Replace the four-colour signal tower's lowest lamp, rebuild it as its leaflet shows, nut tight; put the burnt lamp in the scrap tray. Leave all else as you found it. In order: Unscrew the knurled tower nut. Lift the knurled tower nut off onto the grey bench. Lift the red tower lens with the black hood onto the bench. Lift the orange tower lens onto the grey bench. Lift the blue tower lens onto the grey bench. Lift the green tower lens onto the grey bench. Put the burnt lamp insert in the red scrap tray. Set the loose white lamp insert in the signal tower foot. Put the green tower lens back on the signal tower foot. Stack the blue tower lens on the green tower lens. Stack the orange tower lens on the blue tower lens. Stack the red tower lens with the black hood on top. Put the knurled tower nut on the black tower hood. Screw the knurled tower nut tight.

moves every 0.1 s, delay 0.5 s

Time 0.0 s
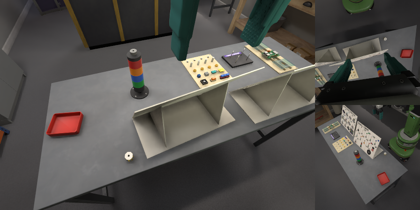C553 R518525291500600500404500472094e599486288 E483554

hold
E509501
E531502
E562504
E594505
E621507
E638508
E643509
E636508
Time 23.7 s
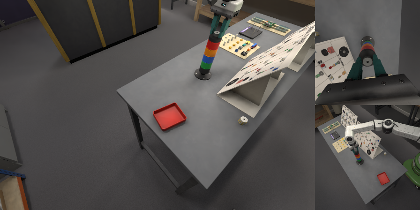C555 R568577401500600500444500583033e592518323 E464554

R500500500500561500500
R499499500500561500500
R501499500500561500500
R500499500500561500500
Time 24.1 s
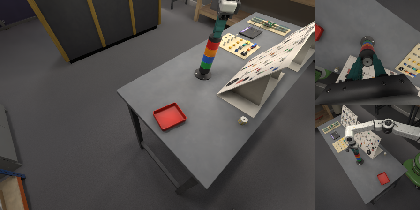C555 R568577401500600500540500592033e592517322 E464554

R500500499500561500500
R500500499500560500500
R500500500500561500500
R500499500500561500500
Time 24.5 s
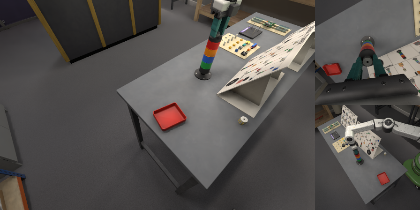C555 R568577401500600500597500526033e592515322 E464554

R500500500500561499500
R500500500500561499500
R500499500500561500500
R501499500500561500500
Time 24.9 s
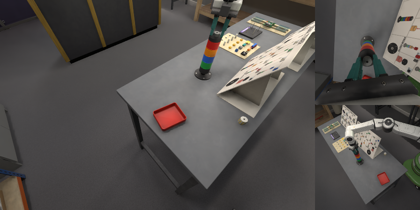C555 R568577401500600500587500450033e592515322 E464554

R500499500500561500500
R499500500500560500500
R500500499500556500487
R500499499500536500500
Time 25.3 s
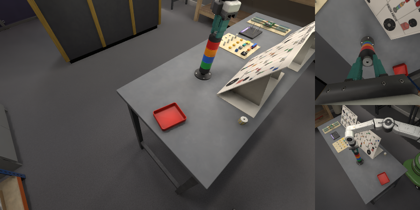C555 R568577401500600500515500401033e591514322 E464554

R500499500500510500500
R500500500500478500500
R500500500500453500500
R500500500500441500500
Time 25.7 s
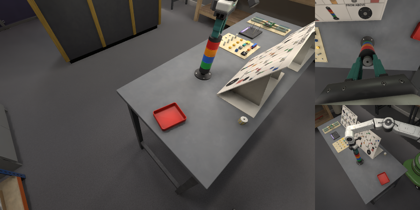C555 R568577401500600500426500433033e591513322 E464554

R500500500500439500500
R500500500500439500494
R500500500500439500500
R500500500500439500500
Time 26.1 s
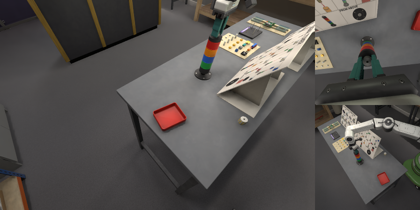C555 R568577401500600500434500425025e591513322 E464554

R500500500500439500500
R500500500500439500500
R500500500500439500500
R500500500500439500500
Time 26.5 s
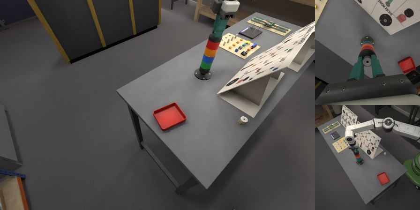C555 R568577401500600500529500404025e591514322 E464554

R500500500500439500500
R500500500500439500500
R500499500499439500500
R500499500499439500500
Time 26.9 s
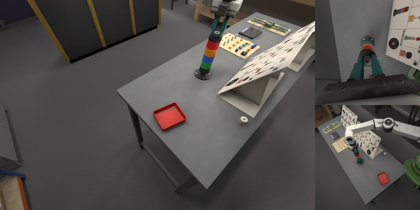C555 R568577401500600500588500453025e592515322 E464554

R500499500500439500500
R500499500500439501500
R500499500500439501500
R500499500500439501500
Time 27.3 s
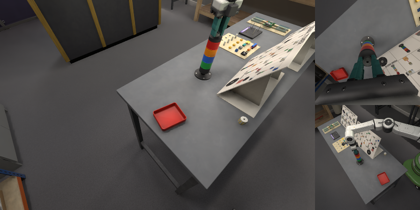C555 R568577401500600500592500539025e592516322 E464554

R500499500500439500500
R500499500500439500500
R500499500500439500500
R500499500500439500500
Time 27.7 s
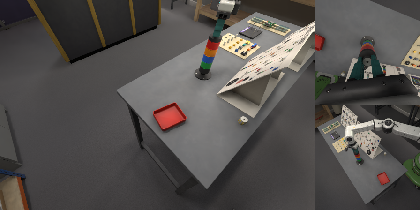C555 R568577401500600500527500596025e592516323 E464554

R500499500500443500500
R500499500500464500500
R500499500500486500500
hold
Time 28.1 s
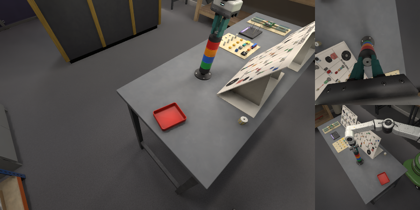C555 R568577401500600500432500574025e592517322 E464554

hold
R501500500500501500510
R501500499500505500508
R501500499500526500500
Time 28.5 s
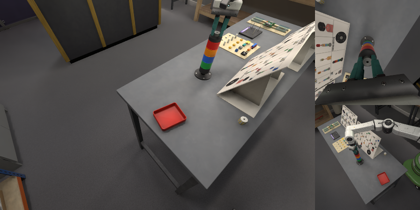C555 R568577401500600500404500528025e592518322 E464554

R500500499500548500500
R500500500500559500500
R500500500500560500500
R500499500500561500500
R500499499500561500500
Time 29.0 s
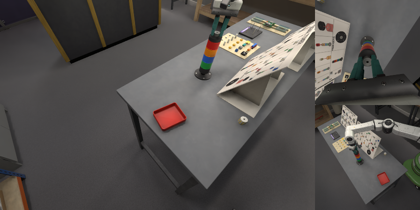C555 R568577401500600500406500534025e592517322 E464554

R500500500500561500500
R500500500500561500500
R500500500500561500500
R500500499500560500500
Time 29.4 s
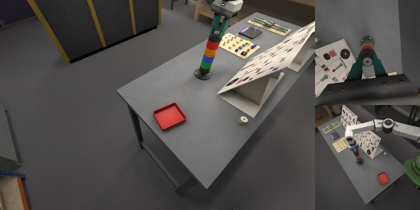C555 R568577401500600500463500593033e592517322 E464554

R500500499500560500500
R500499500500561500500
R500499500500561499500
R500500500500561499500
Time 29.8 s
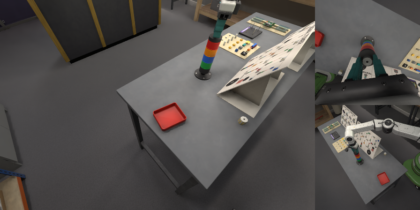C555 R568577401500600500540500591033e592517323 E464554

R500500500501561500500e501493499
R500499500501561500500
R500499500500561500500
R500500500500561500500
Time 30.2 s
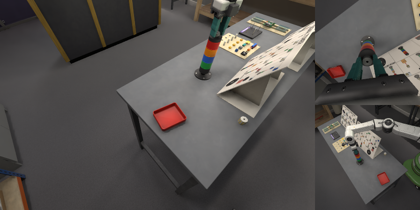C555 R568577401500600500599500515033e592516322 E464554

R500500500500561500500
R500499499500561500500
R500499499500561500500
R501499500500561500500
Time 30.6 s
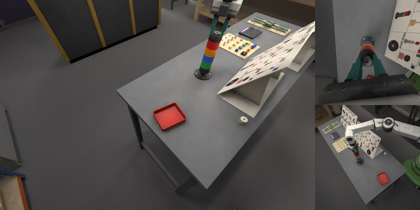C555 R568577401500600500580500441033e592514322 E464554

R501500500500560500500
R500500500500556500487
R499499500500536500500
R500499500500510500500
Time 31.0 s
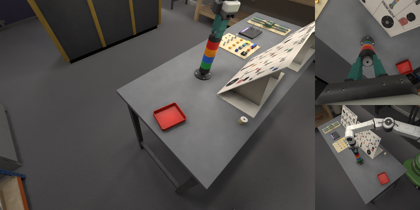C555 R568577401500600500492500400033e592513322 E464554

R500500499500478500500
R501500499500453500500
R500500499500441500500
R500500499500439500494
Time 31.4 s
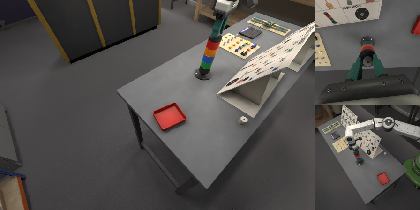C555 R568577401500600500426500433033e591512322 E464554

R500500499499439500500
R501500499499438500500
R501500499500439500500
R501500499500439500500
